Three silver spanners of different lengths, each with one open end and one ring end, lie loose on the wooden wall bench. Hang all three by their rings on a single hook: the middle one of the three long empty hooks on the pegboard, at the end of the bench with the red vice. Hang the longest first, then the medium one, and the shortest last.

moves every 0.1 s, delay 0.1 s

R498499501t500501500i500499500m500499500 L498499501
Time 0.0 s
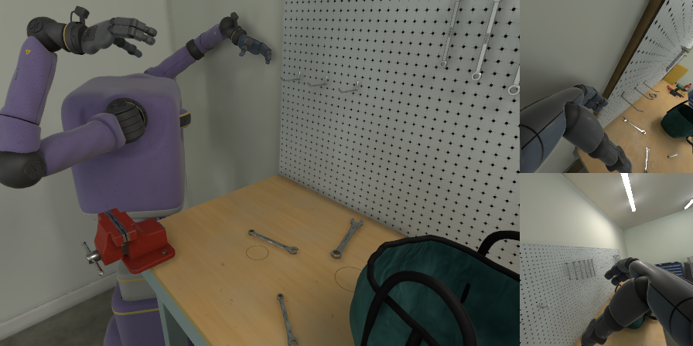C525 R435512451582543539556459428083t517489604i526592607m507592607e371569415 L497531578504551414404479483082t517511604i526408607m507408607e426534665

R503503501499500501500t500511501i500488500m500488500
R511509502498500502500
R520516503498499504500t500515501i500489500m500489500
R528523503497499506500t500513500i500489500m500489500
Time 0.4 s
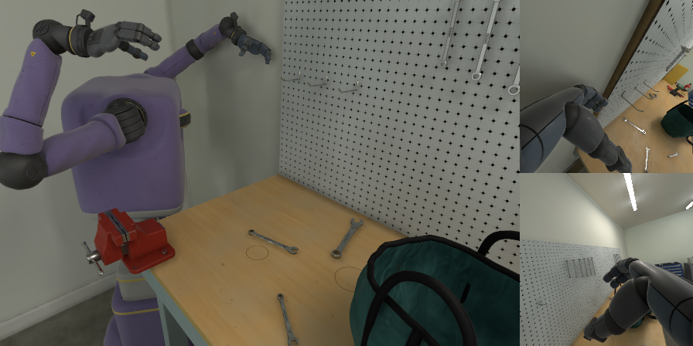C525 R438515451581545538557459428068t517499605i526582607m507582607e372569415 L496532579504551414404478483082t517511604i526408607m507408607e426534665

R535529504496500508500t500513500i500488500m500488500 L499499500
R538531504495500509500t500512500i500488500m500488500
R539532504495499509500t500505500i500490500m500490500
R539533504495499509500t500503500i500495500m500495500
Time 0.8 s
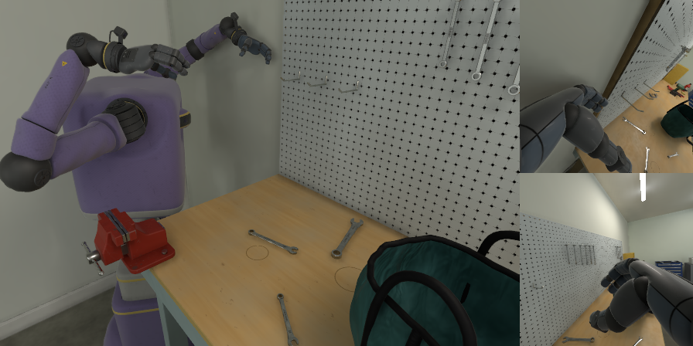C525 R454528452574557536562462431040t517513606i526569607m507569607e375570414 L497532578504551414404478483082t517511604i526408607m507408607e426534664

R539533505495500509500t500502500i500497500m500497500
R539532505495500508500i500497499
R539532504495500508500t501510499i500492498m500495499
R539533504495500508500t500503499i500497499m500498499e529491494
